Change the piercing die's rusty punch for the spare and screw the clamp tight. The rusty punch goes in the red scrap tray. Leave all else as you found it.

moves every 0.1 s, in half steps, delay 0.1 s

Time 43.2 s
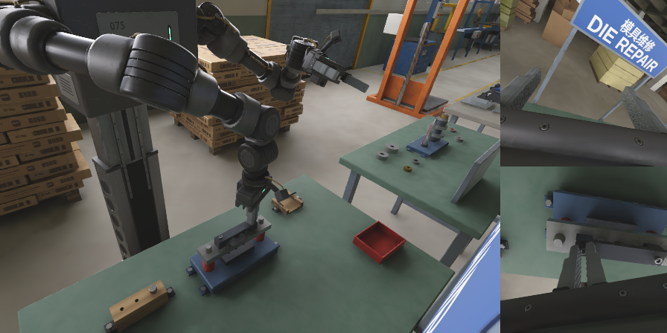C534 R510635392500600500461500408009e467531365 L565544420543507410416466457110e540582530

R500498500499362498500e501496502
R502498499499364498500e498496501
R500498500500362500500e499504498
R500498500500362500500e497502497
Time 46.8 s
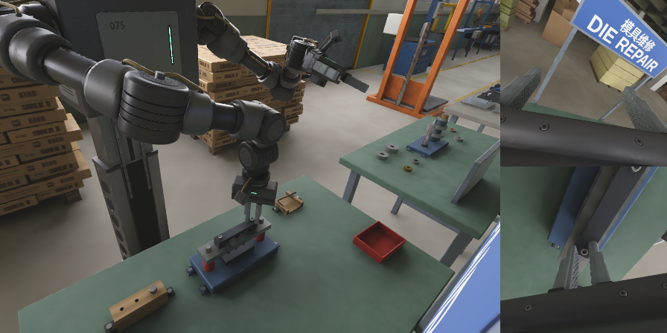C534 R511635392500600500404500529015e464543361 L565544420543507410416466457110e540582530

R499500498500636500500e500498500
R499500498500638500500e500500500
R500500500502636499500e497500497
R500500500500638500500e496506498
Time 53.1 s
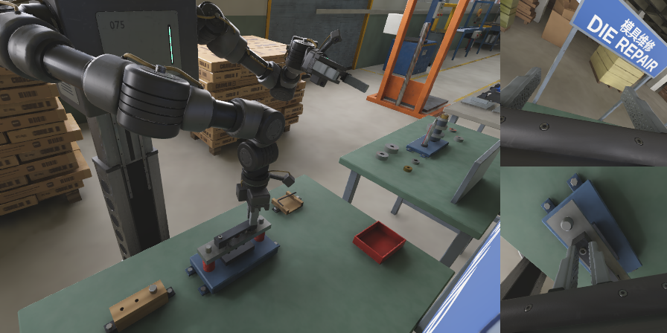C534 R510635392500600500516500401016e464540361 L565544420543507410416466457110e540581530

R500500500500638500500e500504500
R500498500498638501500e504494505
R498498501500638500500e500500500
R498500501500638500500e501500502
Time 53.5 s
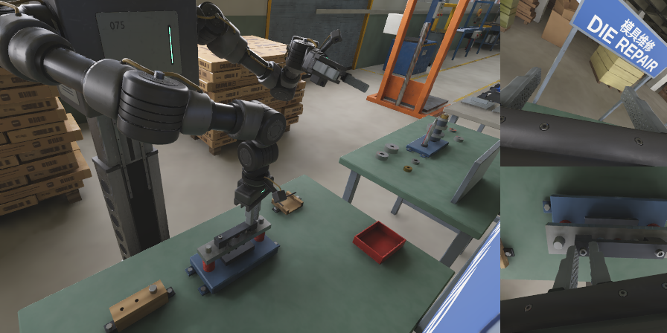C534 R510635392500600500433500426016e464543361 L565544420543507410416467457110e540581530

R500500500500638500500e501498502
R500500500500638500500e501500502
R500500500500638500500e501498502
R500500500500638500500e501500502
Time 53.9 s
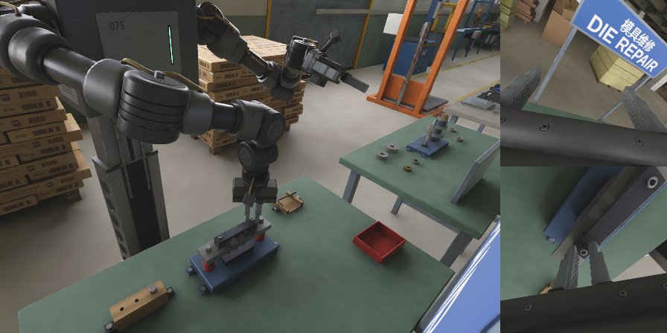C534 R511635392500600500400500507016e464543361 L565544420543507410416466457110e540582530

R500500500500638500500e501500502
R500500500500636500500e501500502
R500498500500636500500e496500498
R500498500500636500500e496502498
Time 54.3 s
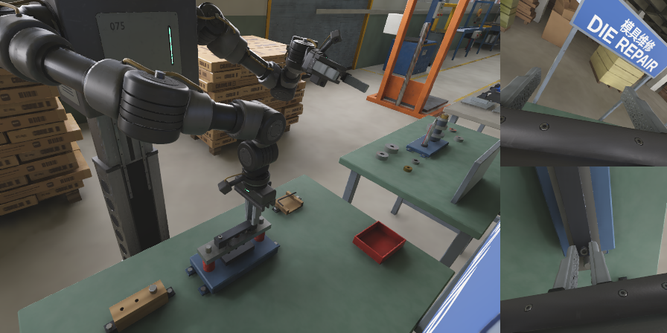C534 R511635392500600500443500582016e464543361 L565544420543507410416467457110e540582530

R498500501500638500500e496500498
R499502498500638500500
R499500498500638500500e495518497
R499500498500630500500
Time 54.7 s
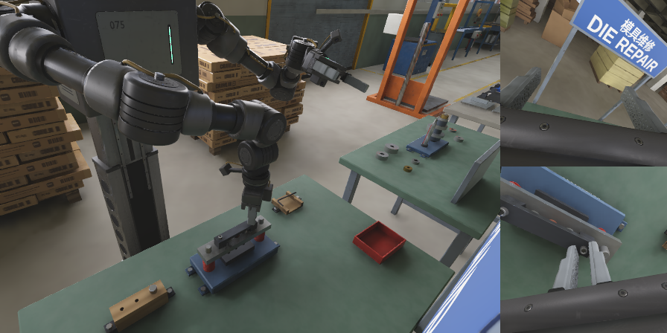C534 R511635392500600500529500596016e464543361 L565544420543507410416467457110e540581530

R499500498500588500500
R500500500
hold
R500500500500500500500
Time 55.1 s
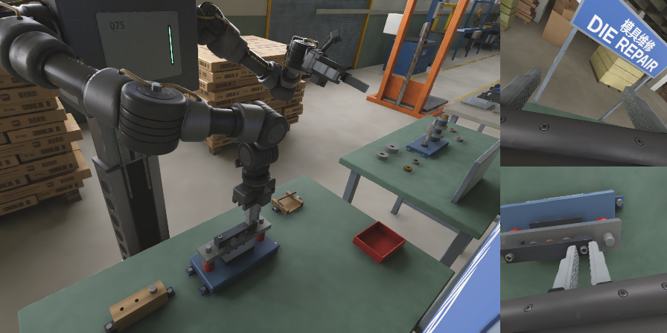C534 R510635392500600500571500570016e463547361 L565544420543507410416467457110e540581530

hold
R500500500500474500484
R498500501500426500500
R500500503500384500500
R498500501500364500500
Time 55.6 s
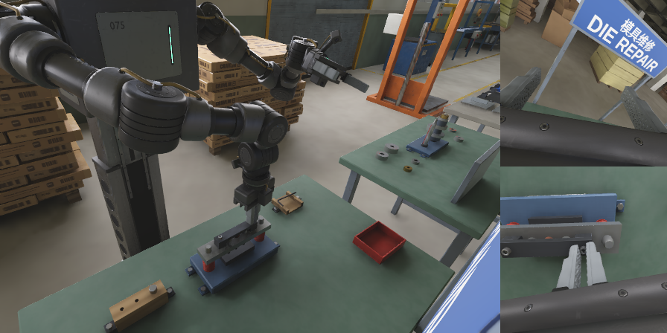C534 R511635392500600500558500582009e463546361 L565544420543507410416467457110e540581530

R500500500500362500500
R500500500500362500500e507462505
R499500498500362500500
R499500498500362500500
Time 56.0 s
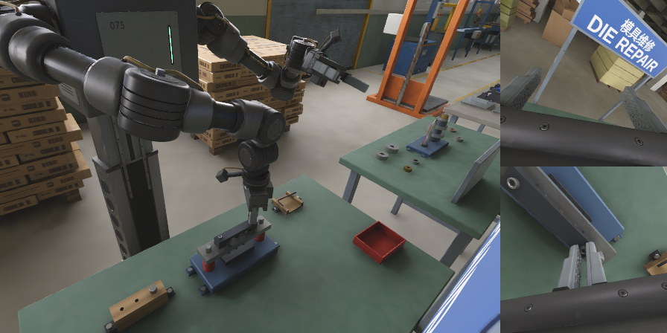C534 R511635392500600500473500596009e465541361 L565544420543507410416467457110e540581530

R499500498500364500500e510460512
R499498498500364500500
R499498498499364498500
R499498498497362500500e504484510
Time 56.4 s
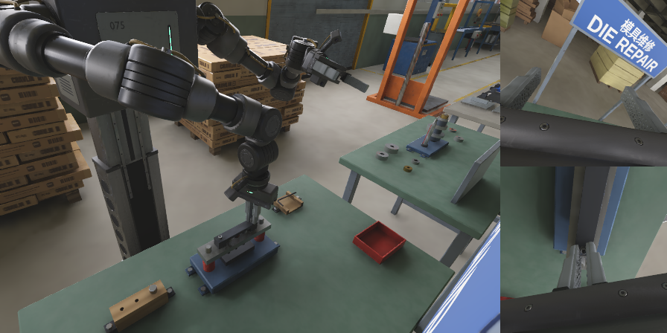C534 R511635392500600501408500539009e466533363 L565544420543507410416466457110e540582530

R500498497499362498500e503494503
R500498497500362500500e501498502
R502498499500362500500e501502502
R500498500499362498500e500500500
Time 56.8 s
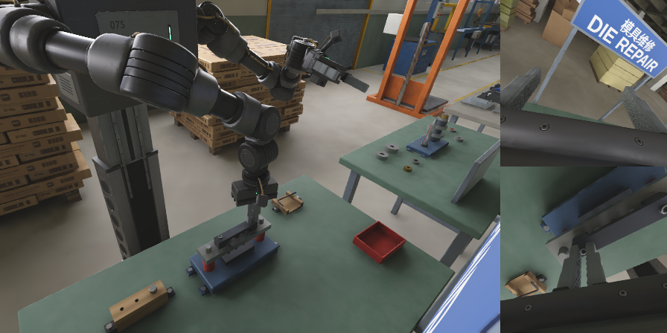C534 R511635392500600501412500452009e467531365 L565544420543507410416466457110e540581530

R502498499499364498500e500500500
R502498499502364499500e502496499
R502498499500364500500e501498502
R500498500500362500500e497500500
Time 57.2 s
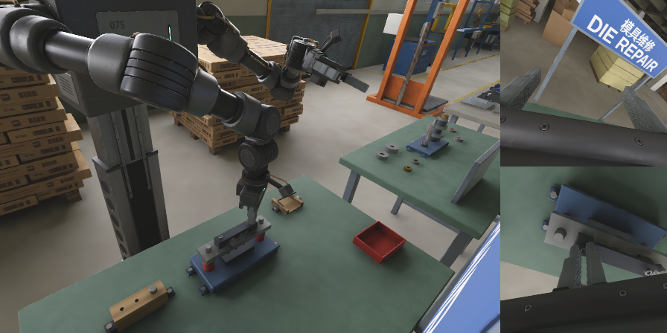C534 R511635392500600500482500402009e467531365 L565544420543507410416467457110e540581530

R500498500499362498500e497496500
R500498500502364499500e500496497
R500498500502362499500e500498497
R500498500500362500500e503500500
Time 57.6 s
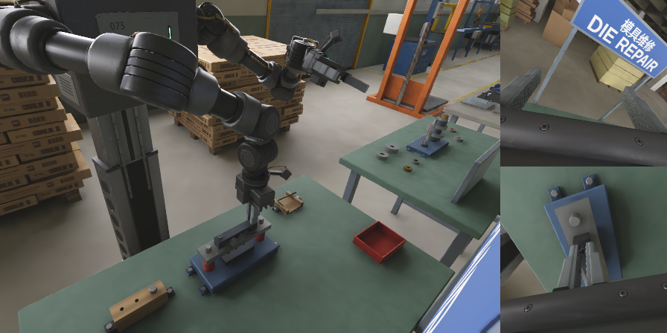C534 R510635392500600500566500425009e467530365 L565544420543507410416467457110e540581530

R500498500500362500500e502504499
R500498500500362500500
R500498500500362500500e507482508
R500498500500364500500
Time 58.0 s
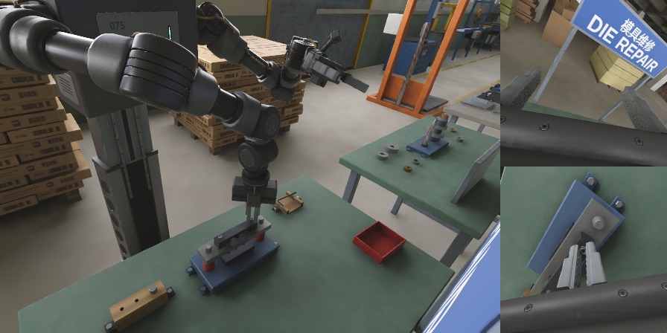C534 R511635392500600500600500505008e467530365 L565544420543507410416466457110e540581530

R500498500500388500500
R500498500500436500500
hold
hold
